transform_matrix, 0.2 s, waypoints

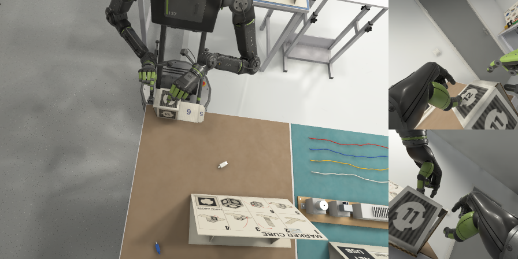R 389 -94 88, 97 16 -16, 15 4 99, 27, tips 15 18 124, 15 75 125, 6 44 74, -10 40 66, -21 39 60. L 438 0 131, 57 -36 -74, -62 41 -67, 18, tips 15 -23 125, 15 -69 125, 6 -43 74, -10 -40 66, -21 -39 59. Base. Camera 936 32 1101, -36 7 -93, -10 99 12
right matrix: -0.161 0.153 0.975 0.389 0.987 0.042 0.157 -0.094 -0.017 0.987 -0.158 0.088; gripper: 0.027; thumb: 0.015 0.018 0.124; index: 0.015 0.075 0.125; middle: 0.006 0.044 0.074; ring: -0.010 0.040 0.066; little: -0.021 0.039 0.060
left matrix: -0.544 -0.619 0.567 0.438 -0.839 0.412 -0.355 0.000 -0.013 -0.669 -0.743 0.131; gripper: 0.018; thumb: 0.015 -0.023 0.125; index: 0.015 -0.069 0.125; middle: 0.006 -0.043 0.074; ring: -0.010 -0.040 0.066; little: -0.021 -0.039 0.059
base: 0.000 0.000 0.000

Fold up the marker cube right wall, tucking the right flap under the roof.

right matrix: -0.286 0.158 0.945 0.391 0.949 0.181 0.257 -0.096 -0.130 0.971 -0.202 0.092; gripper: 0.018; thumb: 0.015 0.022 0.124; index: 0.015 0.070 0.125
left matrix: -0.561 -0.560 0.610 0.429 -0.825 0.437 -0.359 0.020 -0.065 -0.704 -0.707 0.137; gripper: 0.010; thumb: 0.016 -0.031 0.122; index: 0.017 -0.060 0.123; middle: 0.006 -0.043 0.073; ring: -0.010 -0.040 0.064; little: -0.021 -0.039 0.058
